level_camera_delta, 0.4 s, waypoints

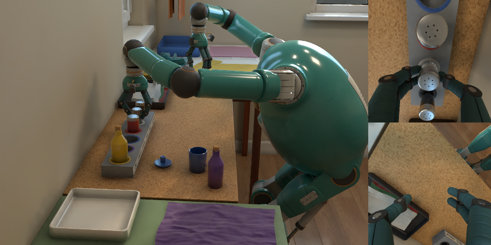R 60 507 1905, 0 100 0, 65 0 -76, 71, tips 0 -45 146, 12 43 147, -12 43 147. L -171 588 1559, 0 100 1, -100 0 8, 29, tips 0 23 145, 12 -23 146, -12 -22 146. Base. Camera 663, 0 37 93, 100 0 0

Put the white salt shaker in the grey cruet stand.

R500500500500500500501t500500500i500500500m500500500 L500500500500500500503t500502500i500498500m500498500
